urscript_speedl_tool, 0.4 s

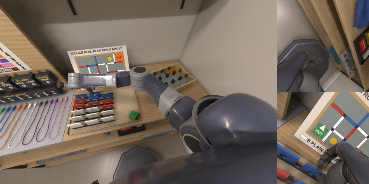R -330 521 415, 0 100 0, -21 0 98, 16, tips 15 31 124, 23 62 126, 6 62 125, -10 41 66, -21 39 60. L -255 781 -120, 87 14 47, 31 -90 -30, 96, tips 15 12 123, 21 -106 124, 4 -106 125, -13 -107 122, -28 -104 102. Base. Head -25 52. Camera 1467, 0 79 61, 100 0 0

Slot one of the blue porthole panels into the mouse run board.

speedl(in_tool([-0.004, 0.001, 0.002, 0.00, 0.00, 0.00]), a=5) # right
rq_move(212) # right
set_thumb([0.000, 0.000, 0.000]) # right
set_index([0.000, 0.000, 0.000]) # right
set_middle([0.000, 0.000, 0.000]) # right
set_ring([0.000, 0.000, 0.000]) # right
set_little([0.000, 0.000, 0.000]) # right
speedl(in_tool([0.000, 0.000, 0.000, 0.00, 0.00, 0.00]), a=5) # left
rq_move(0) # left
set_thumb([0.000, 0.000, 0.000]) # left
set_index([0.000, 0.000, 0.000]) # left
set_middle([0.000, 0.000, 0.000]) # left
set_ring([0.000, 0.000, 0.000]) # left
set_little([0.000, 0.000, 0.000]) # left
set_base([0.000, 0.000, 0.000])
set_head([0.00, 0.00])
